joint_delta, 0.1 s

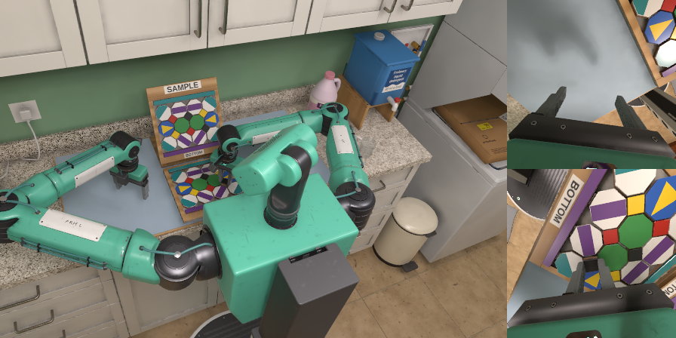R joints 86 28 -95 112 -96 85 129, 490 -54 61, 0 0 -100, 70 71 0, 24. L joints 105 58 -109 118 94 -80 14, 503 276 116, 0 -1 -100, -71 -71 0, 90. Torso joints 651. Base. Camera -412 373 1207, 59 -35 -73, -41 -91 11

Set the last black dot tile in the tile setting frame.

R500503500501500500498491 L499497501499500500503500 B500500500
